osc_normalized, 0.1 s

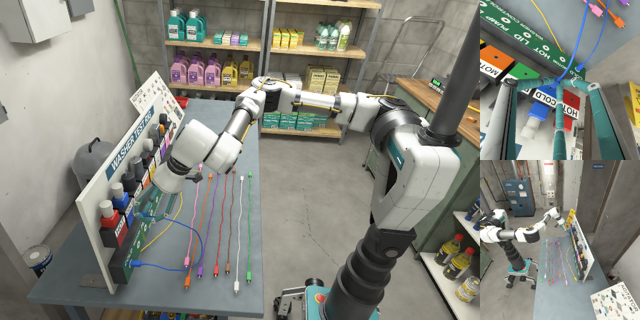R 708 152 204, 50 11 -86, -20 98 0, 4, tips 0 -19 196, 3 2 199, -3 1 199. Base. Camera 395 642 783, 10 -81 -57, -99 -16 6

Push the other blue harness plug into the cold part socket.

[0.013, 0.003, 0.000, 0.000, 0.000, 0.000, 0.18, 0.000, 0.000, 0.000, 0.000, 0.000, 0.000, 0.000, 0.000, 0.000, 0.000, 0.000, 0.000]
